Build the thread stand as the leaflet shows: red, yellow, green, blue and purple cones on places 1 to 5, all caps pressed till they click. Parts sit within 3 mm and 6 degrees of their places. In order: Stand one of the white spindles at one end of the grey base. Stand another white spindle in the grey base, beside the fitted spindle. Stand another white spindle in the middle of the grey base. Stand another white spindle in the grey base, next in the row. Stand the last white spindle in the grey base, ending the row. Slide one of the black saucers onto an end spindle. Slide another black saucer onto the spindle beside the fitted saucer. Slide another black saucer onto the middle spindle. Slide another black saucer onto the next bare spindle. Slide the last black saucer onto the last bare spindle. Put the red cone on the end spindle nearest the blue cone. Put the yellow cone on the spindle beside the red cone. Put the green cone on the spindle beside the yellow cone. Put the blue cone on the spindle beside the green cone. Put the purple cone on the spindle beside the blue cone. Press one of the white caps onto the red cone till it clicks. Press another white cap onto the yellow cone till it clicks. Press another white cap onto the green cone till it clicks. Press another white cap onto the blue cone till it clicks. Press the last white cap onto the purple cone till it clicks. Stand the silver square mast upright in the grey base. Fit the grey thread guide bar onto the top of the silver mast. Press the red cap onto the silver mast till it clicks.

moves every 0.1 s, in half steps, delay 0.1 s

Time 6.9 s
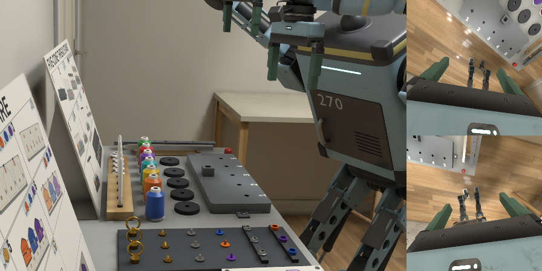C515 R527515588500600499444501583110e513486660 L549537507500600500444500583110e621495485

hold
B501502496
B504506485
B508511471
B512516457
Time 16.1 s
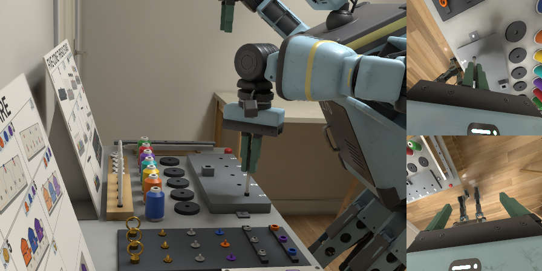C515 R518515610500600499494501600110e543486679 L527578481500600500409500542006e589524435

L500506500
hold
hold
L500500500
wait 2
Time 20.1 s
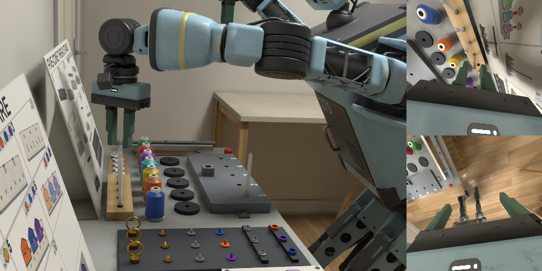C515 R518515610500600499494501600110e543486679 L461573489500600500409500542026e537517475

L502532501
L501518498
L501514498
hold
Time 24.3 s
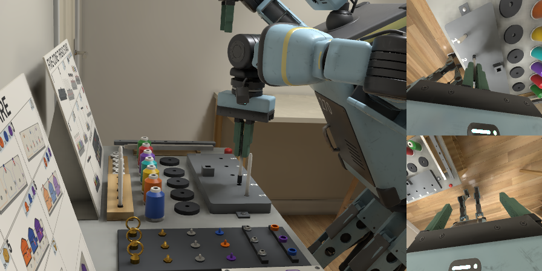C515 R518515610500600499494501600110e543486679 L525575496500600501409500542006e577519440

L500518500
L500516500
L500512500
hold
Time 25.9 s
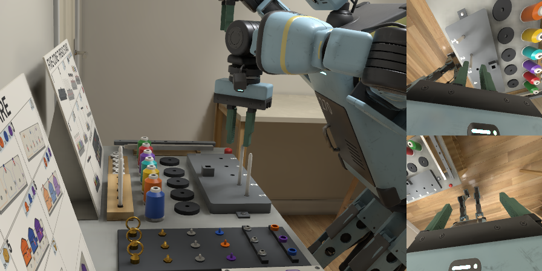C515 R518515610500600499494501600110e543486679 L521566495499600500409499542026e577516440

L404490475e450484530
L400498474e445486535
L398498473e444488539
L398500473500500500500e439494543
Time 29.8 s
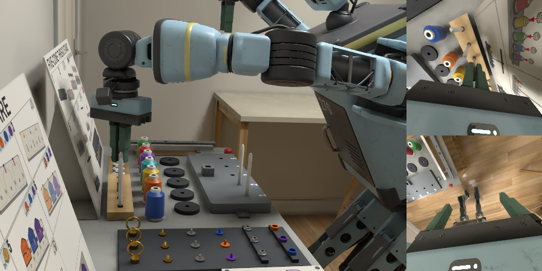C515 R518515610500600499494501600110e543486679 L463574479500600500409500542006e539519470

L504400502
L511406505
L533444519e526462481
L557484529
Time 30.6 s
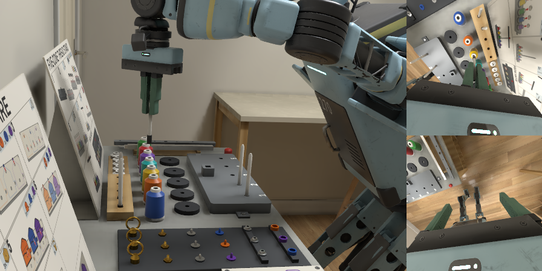C515 R518515610500600499494501600110e543486679 L478553488500600499409500543006e550507461

L589530546e541504461
L589530546e538500469
L588530548
L586532547
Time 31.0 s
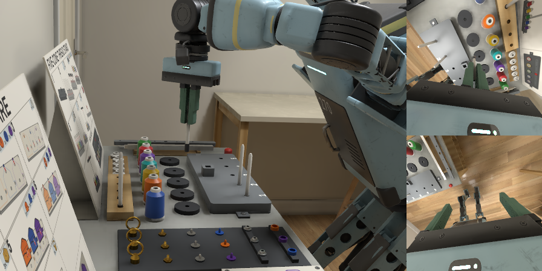C515 R518515610500600499494501600110e543486679 L498560498500600499410500543006e559508453

L582534543
L574538539
L560536533
L539528521
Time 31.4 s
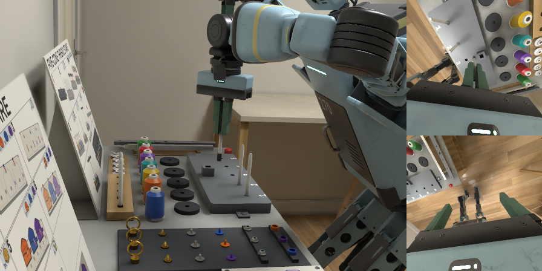C515 R518515610500600499494501600110e543486679 L515567508500600499409500543006e564511449

L521518512
L515512506
L509508504e503496499
hold
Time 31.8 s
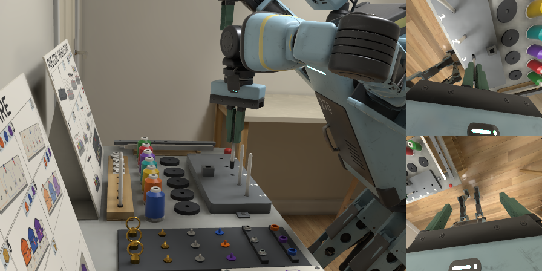C515 R518515610500600499494501600110e543486679 L521572511500600500409500543006e564512448

hold
hold
hold
hold
L500510500
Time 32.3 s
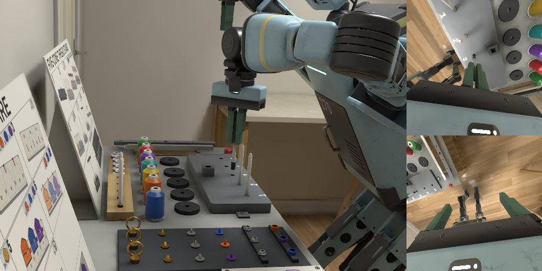C515 R518515610500600499494501600110e543486679 L522572511500600500409500542006e565512448

L502520501
L502522501499500502500
L499520502
L499520502502500501500
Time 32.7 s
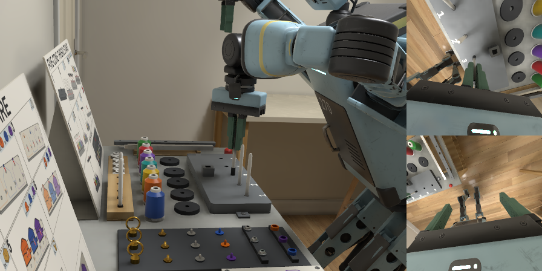C515 R518515610500600499494501600110e543486679 L522576511499600499409500543006e564513448

L500518500
L500514500
L500512500
hold
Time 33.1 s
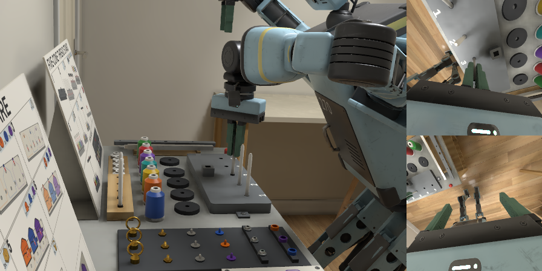C515 R518515610500600499494501600110e543486679 L522579511499600500410499543006e564515447

hold
hold
L500500500500500500520
hold
hold
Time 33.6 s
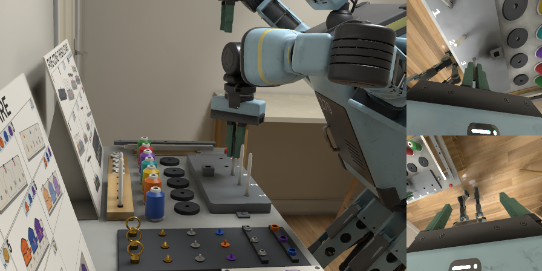C515 R518515610500600499494501600110e543486679 L522580511499600500410499543022e564515447

hold
L500486500
L500460500
L490438493e507474505
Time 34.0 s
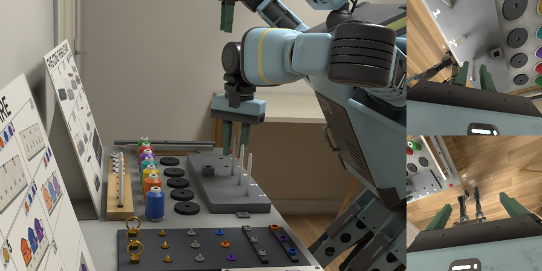C515 R518515610500600499494501600110e543486679 L522579511500600500410499543026e564515447

L471424481e508466506
L450438465
L426468450
L413492440
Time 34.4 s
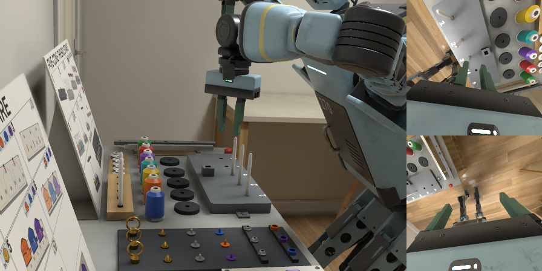C515 R518515610500600499494501600110e543485679 L516565507499600500409499543026e566509448

L408498436
L408500436
L410500436e465500526
L410500436e460500531
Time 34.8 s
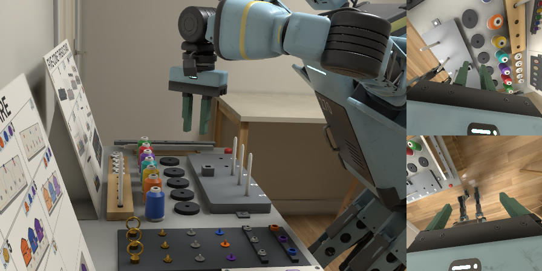C515 R518515610500600499494501600110e543486679 L497563493500600501409500542026e561512451

L408498436e455500537
L409500438
L413500440
L430500452
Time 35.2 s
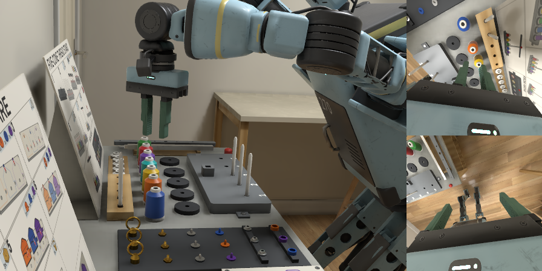C515 R518515610500600499494501600110e543485679 L477562479500600501409500542026e551512459

L451500467
L468500479
L480502487
L490502493
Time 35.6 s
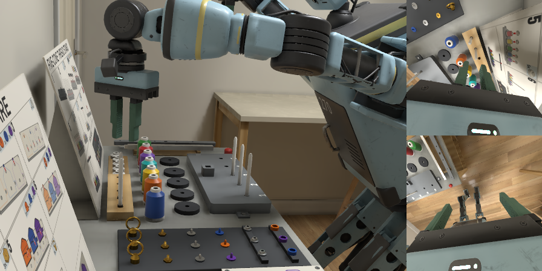C515 R518515610500600499494501600110e543485679 L466562471500600501409500542026e542514468

hold
L498500499
hold
L500500500
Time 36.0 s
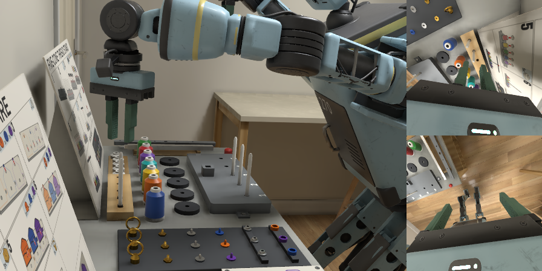C515 R518515610500600499494501600110e543485679 L464562470499600500409499543026e541514469

hold
hold
L501522498501500498500
L503544497
L503560499
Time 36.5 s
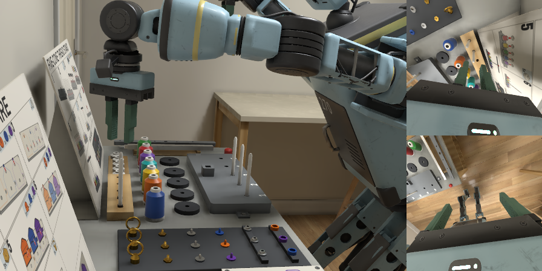C515 R518515610500600499494501600110e543485679 L464564470500600500410500543026e541515469

L500560500
L500550500
L500532500
L500520500
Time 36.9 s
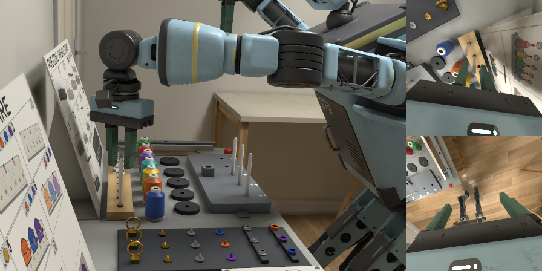C515 R518515610500600499494501600110e543486679 L465576470500600500410500543026e541521467

L500514500
L500508500
hold
hold
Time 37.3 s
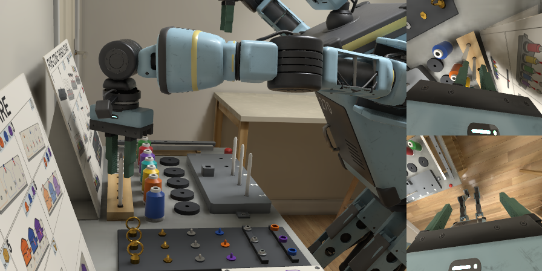C515 R518515610500600499494501600110e543486679 L465580470500600500409500543026e541522467

L500500500500500500474
hold
hold
hold
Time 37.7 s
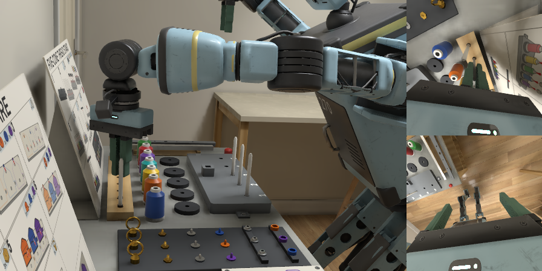C515 R518515610500600499494501600110e543486679 L465580469500600500409500542007e541522467

hold
hold
L500486500
L500464500
L499436502
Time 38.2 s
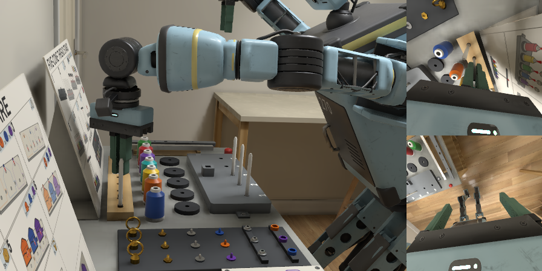C515 R518515610500600499494501600110e543486679 L465578469500600500409500543006e541522467

L499414502
L502402501
L505400504
L516422518e511458505
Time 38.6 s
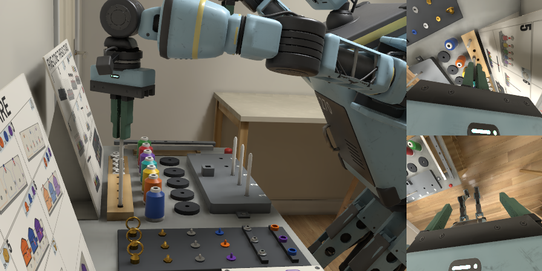C515 R518515610500600499494501600110e543485679 L465559470500600500409500542006e541515469

L538464538e532466472
L552496551
L561512560
L567522567
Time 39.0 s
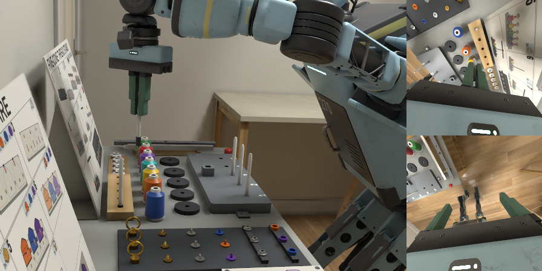C515 R518515610500600499494501600110e543486679 L473552479500600500410500543006e547508465

L571526573
L571528573
L569528572
L569528572
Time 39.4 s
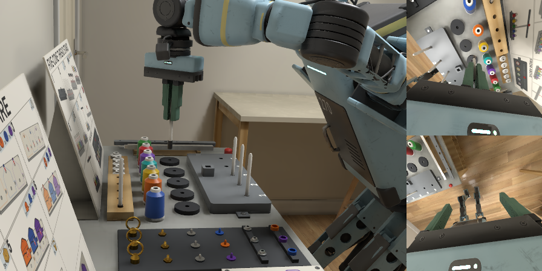C515 R518515610500600499494501600110e543486679 L488557494500600500410500543006e554508457

L571526573e510496493
L571526573e504492500
L569528572
L568532569
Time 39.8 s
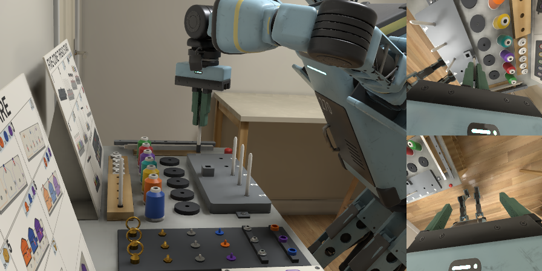C515 R518515610500600499494501600110e543486679 L503563510500600500409500542006e557507455

L561532564
L554530556
L539524541
L525516527500500500500
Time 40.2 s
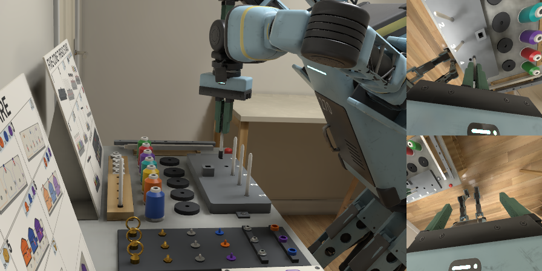C515 R518515610500600499494501600110e543486679 L516570524500600500410500543006e555508457

L515510515
L509506508
hold
hold
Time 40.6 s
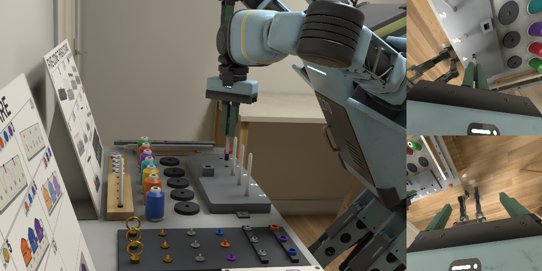C515 R518515610500600499494501600110e543486679 L519572527500600500409500542006e553508458

L500500500
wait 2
L502510501e499498502
L502520501e496502505
L502524501e498504499
L500522500e495510502
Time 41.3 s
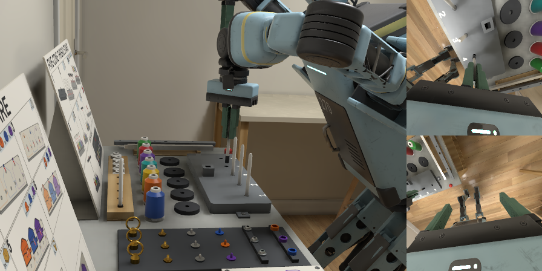C515 R518515610500600499494501600110e543486679 L519574527500600500409500542006e553508459

L500520500e496510500
L500520500
L500516500
L500510500
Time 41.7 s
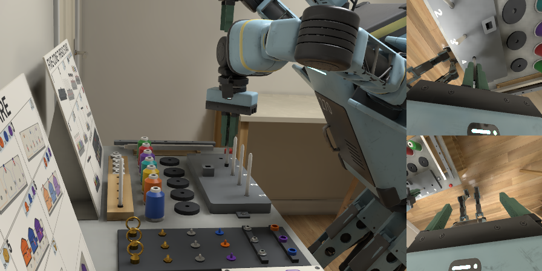C515 R518515610500600499494501600110e543486679 L519579527500600500409500542006e552510459

L502506501
hold
hold
L499500502500500500520
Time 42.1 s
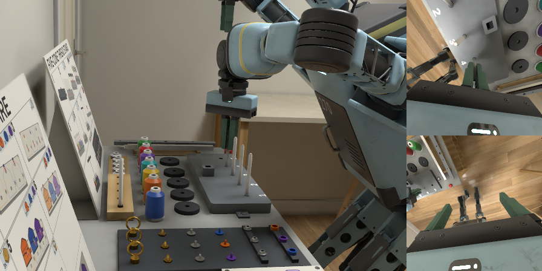C515 R518515610500600499494501600110e543486679 L519580527500600500409500542006e552511459

hold
L500500500
hold
L500496500
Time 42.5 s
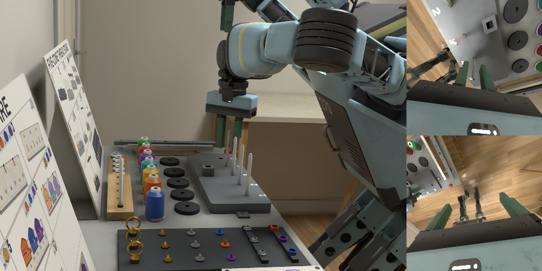C515 R518515610500600499494501600110e543486679 L519580527500600500409500542026e551511459

L500476500
L498452499
L490432487
L477426472e525472489
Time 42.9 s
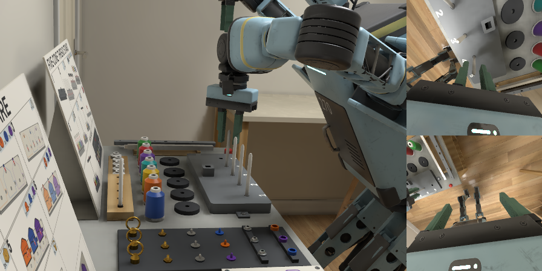C515 R518515610500600499494501600110e543486679 L519575527500600500409500542026e553509458

L459450449
L443480431
L436496422
L435500419
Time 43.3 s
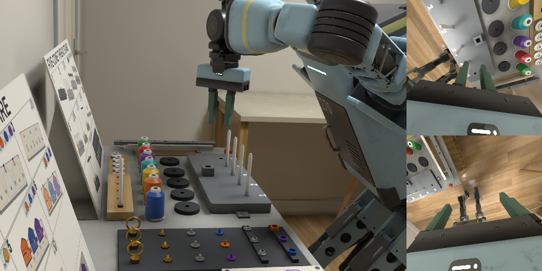C515 R518515610500600499494501600110e543486679 L511564517500600500409500542026e557507455

L435500419e506510492
L436500422e502506496
L436498422e496508500
L434498421e489508506
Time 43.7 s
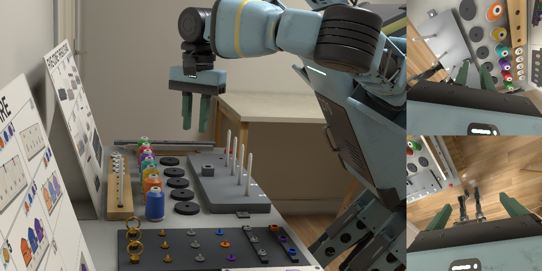C515 R518515610500600499494501600110e543486679 L495563497500600500409500542026e558510453

L434500421500500500500e482508512
L434500421
L434498421
L436498422
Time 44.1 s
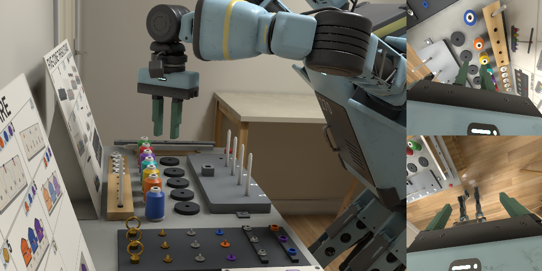C515 R518515610500600499494501600110e543486679 L483563481500600501409500542026e555512455

L440498428
L445500436
L460500456
L475500473
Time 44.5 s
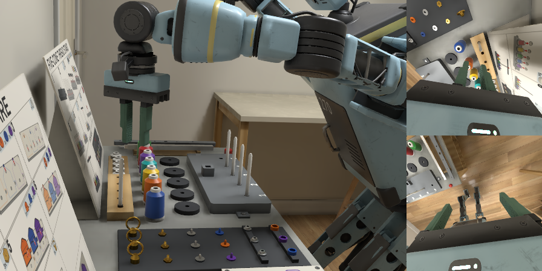C515 R518515610500600499494501600110e543486679 L470563465501600501409500542026e547514462

L484500482
L490498489
L493500495
hold
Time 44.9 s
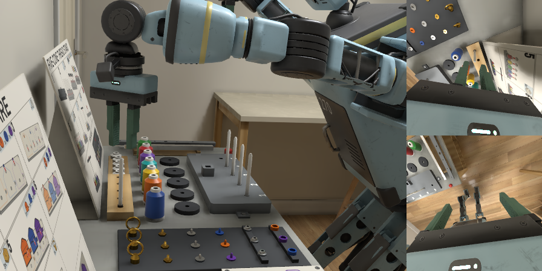C515 R518515610500600499494501600110e543486679 L467563460500600500409500542026e543515467

hold
hold
hold
L500520500
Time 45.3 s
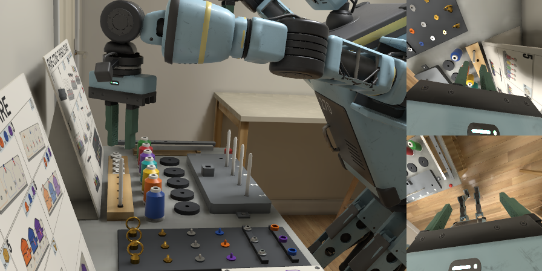C515 R518515610500600499494501600110e543486679 L466563460500600500409500542026e542516467

L502544501
L502560501
L500560500
L500548500
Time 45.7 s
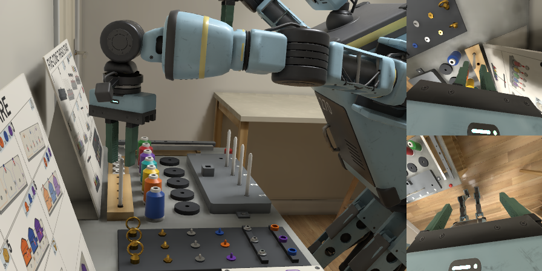C515 R518515610500600499494501600110e543486679 L466573460500600500409500542026e543519465

L500530500
L500518500
L500514500
L500508500
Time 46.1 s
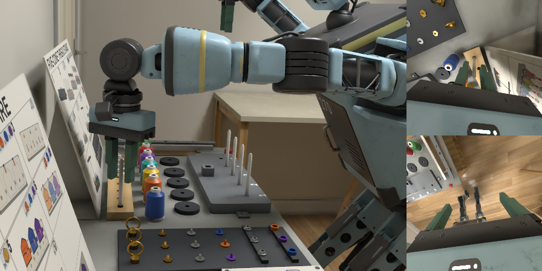C515 R518515610500600499494501600110e543486679 L466579460500600500409500542026e543523464

hold
L500500500500498500474
hold
hold
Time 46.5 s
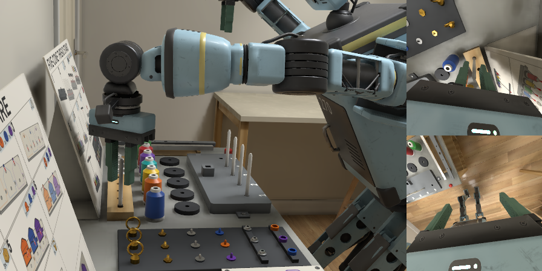C515 R518515610500600499494501600110e543486679 L466580460500600500409500542018e543523464

hold
hold
hold
L500496500
L500474500
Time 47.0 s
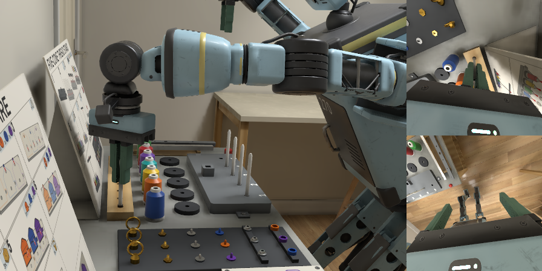C515 R518515610500600499494501600110e543486679 L466580460500600500409500542006e543523464

L501450503
L508426512e507458503
L515416526
L530438550
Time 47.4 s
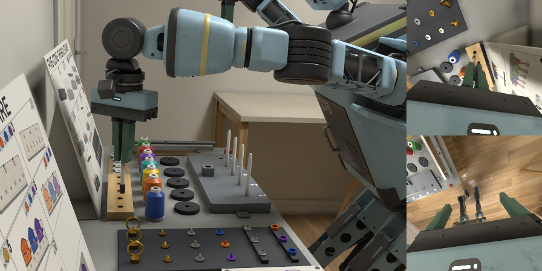C515 R518515610500600499494501600110e543486679 L467567462500600500409500542006e544518464

L546472570
L552492580
L555498588
L556500590501500498500
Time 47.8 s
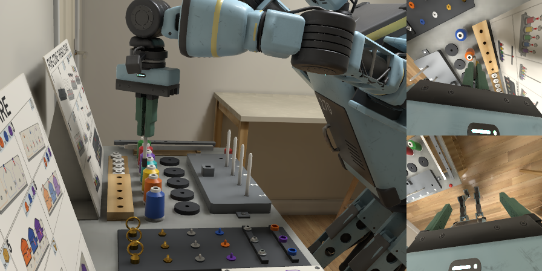C515 R518515610500600499494501600110e543486679 L477561477500600500409500542006e551512459

L555500590e515488491
L555504588e511486496
L555508588e504488502
L555512590
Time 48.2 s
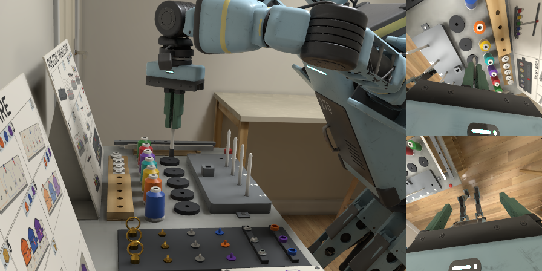C515 R518515610500600499494501600110e543486679 L489561497500600499409500542006e554509457

L555516590
L554518587
L554520585
L554522587e479488528
